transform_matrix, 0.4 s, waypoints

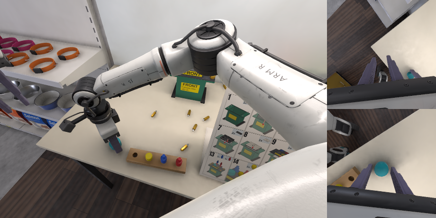R 455 42 18, 0 1 -100, 98 20 0, 60. L 588 273 198, 0 0 -100, 36 -93 0, 34. Base. Head -23 49. Camera 142 -30 510, 61 -26 -75, -39 -92 0
right matrix: -0.200 0.980 0.001 0.455 0.980 0.200 0.008 0.042 0.008 0.002 -1.000 0.018; gripper: 0.060
left matrix: 0.933 0.359 0.000 0.588 0.359 -0.933 -0.001 0.273 -0.001 0.000 -1.000 0.198; gripper: 0.034
base: 0.000 0.000 0.000
head: -0.399 0.849

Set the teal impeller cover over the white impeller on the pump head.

right matrix: -0.197 0.980 0.001 0.455 0.980 0.197 0.006 0.041 0.006 0.002 -1.000 0.016; gripper: 0.038
